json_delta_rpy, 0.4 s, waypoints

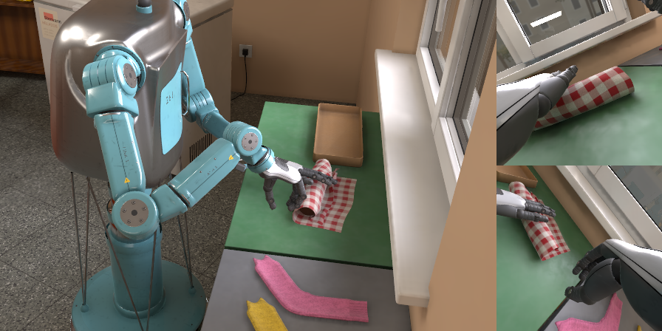R 464 -216 118, -1 0 -100, 95 31 -1, 25, tips 15 27 125, 21 67 125, 4 67 125. L 501 -34 6, 44 -37 -82, -88 -2 -47, 30, tips 56 -104 75, 26 -143 97, 4 -153 102. Base. Camera 538 -1365 955, -12 84 -54, 99 16 4

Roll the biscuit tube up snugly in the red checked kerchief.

{"right": {"position": {"x": -0.1, "y": -0.1, "z": -0.1}, "grip": 0.27, "thumb": {"thumb_x": -0.1, "thumb_y": -0.2, "thumb_z": 0.0}, "index": {"index_x": 0.3, "index_y": 0.3, "index_z": -0.1}, "middle": {"middle_x": 0.0, "middle_y": 0.1, "middle_z": 0.0}}, "left": {"position": {"x": -22.4, "y": 4.0, "z": -14.1}, "thumb": {"thumb_x": 0.3, "thumb_y": 0.5, "thumb_z": 0.6}, "index": {"index_x": -0.1, "index_y": 0.0, "index_z": -0.1}, "middle": {"middle_x": 0.1, "middle_y": -0.2, "middle_z": -0.2}}, "base": {"forward": -0.1, "left": 0.1, "turn_left": 0.0}}
